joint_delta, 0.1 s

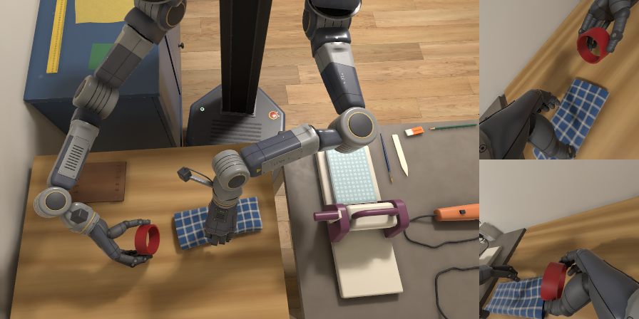R joints 36 65 -49 41 95 -77 9, 640 -205 84, -28 81 -52, 95 14 -29, 69, tips 15 5 124, 21 89 126, 4 88 125, -13 83 122, -28 85 109. L joints 9 83 -85 71 61 -76 56, 566 -28 66, -20 1 -98, -97 14 20, 85, tips 15 3 124, 21 -96 125, 4 -97 125, -13 -97 122, -28 -97 106. Torso joints 449. Base. Camera 714 11 939, -35 1 -94, -8 100 4

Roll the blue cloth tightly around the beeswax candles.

R500500500500500500500485t500519499i500489500m500493499r500500500 L530488511493539545377501t500500500i500500499m500500500r500500500l500499500
